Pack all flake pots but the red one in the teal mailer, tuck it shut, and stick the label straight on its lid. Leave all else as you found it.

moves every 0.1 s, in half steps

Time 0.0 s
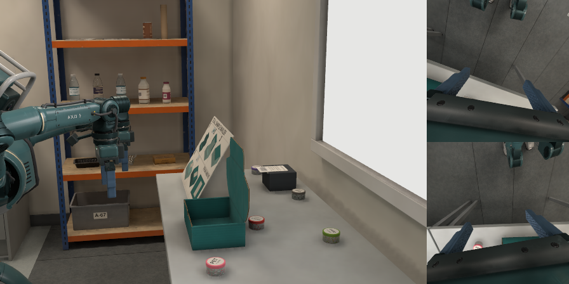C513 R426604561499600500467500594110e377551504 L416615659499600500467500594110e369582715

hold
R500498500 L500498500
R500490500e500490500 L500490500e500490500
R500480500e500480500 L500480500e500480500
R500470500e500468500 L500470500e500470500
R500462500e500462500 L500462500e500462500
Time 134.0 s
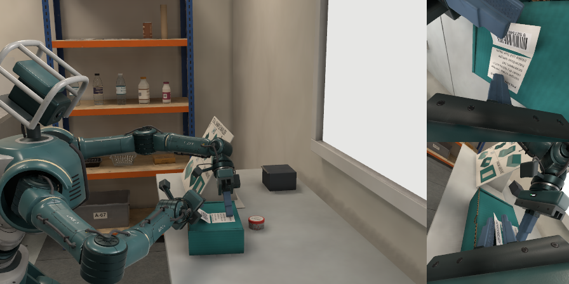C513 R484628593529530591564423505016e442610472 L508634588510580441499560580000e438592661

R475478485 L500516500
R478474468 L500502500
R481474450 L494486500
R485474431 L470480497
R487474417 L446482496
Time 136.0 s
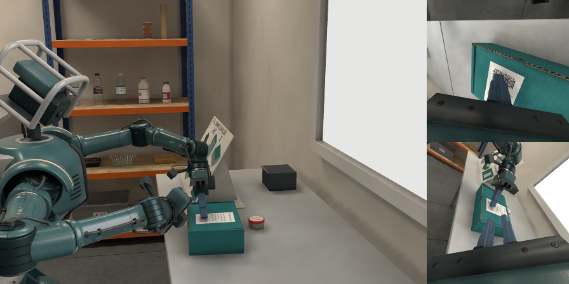C513 R477614552529529591564423505016e406594452 L489635587510580441499559581000e432588675

L500518500
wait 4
R503502500
hold
R503502500
hold
hold
R501502501500500500540 L500504500
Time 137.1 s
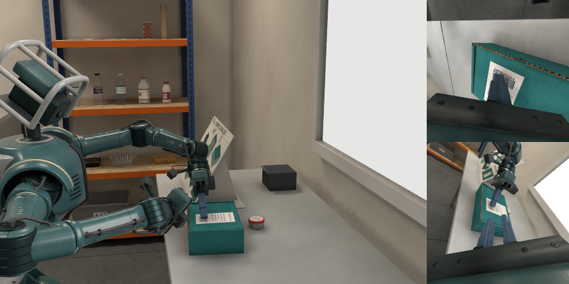C513 R478614552529529591564423505016e406594452 L489635587510580441499559580000e432588675

R501502501500500500540 L500488500
R501500501500500500540 L499476504506500500500
R500498500500500500534 L496464510508498497540
L489452523513498495540
L483438539518498492540
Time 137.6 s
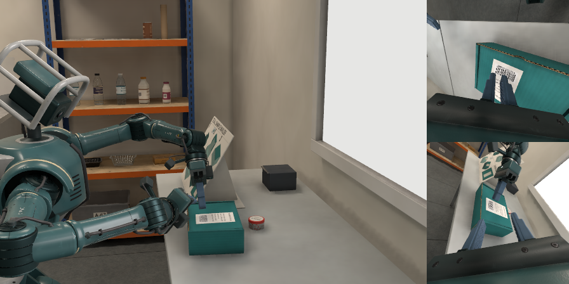C513 R478614552529530591564423505053e407594452 L488628589512583446499554584011e431582676

L476432552521496492540
L471436560524496492540
L468442569524496492500e457442531
L464446573524498492500e452448534
L464454573521498492500e452458534
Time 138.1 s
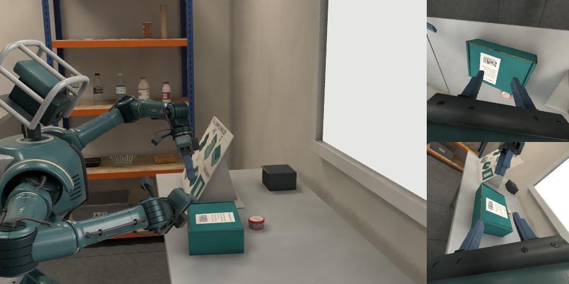C513 R478614552529529591564423505060e407594452 L479610608521592467500534594060e421567683

L467460570521496492500
L475470553515496495500
L484480534511498497500
L492492517
L497498506
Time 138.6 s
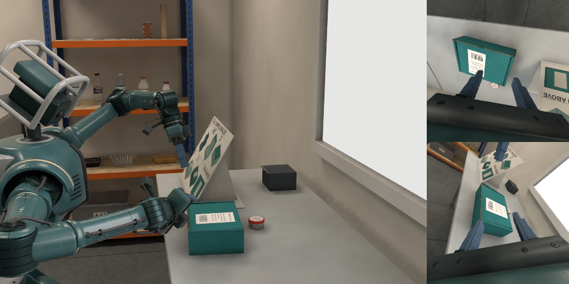C513 R478614552529529591564423505060e407594452 L474604618525594477499524597060e412562689

hold
hold
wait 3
R497500500
hold
hold
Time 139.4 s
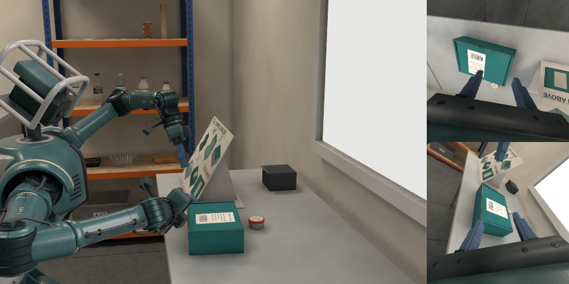C513 R478614552529530591564423505060e406594452 L474604618525594477499524597060e412562689

hold
hold
hold
hold
hold
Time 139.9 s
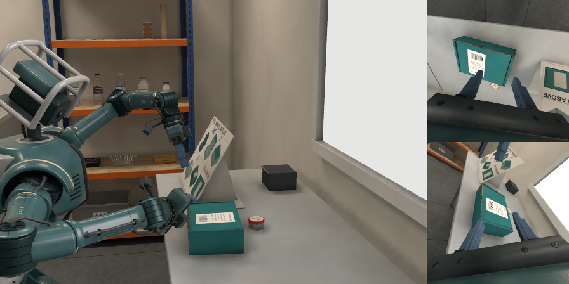C513 R478614552529530591564423505060e406594452 L474604618525594477499524597060e412562689

hold
hold
hold
hold
hold
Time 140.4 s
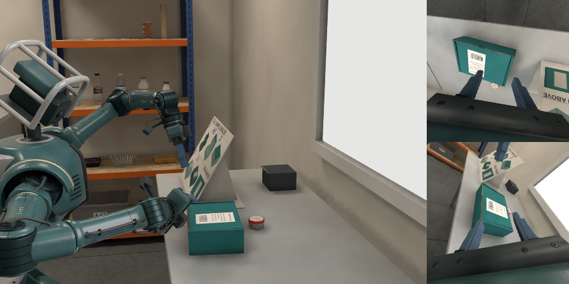C513 R478614552529530591564423505060e406594452 L474604618525594477499524597060e412562689

done
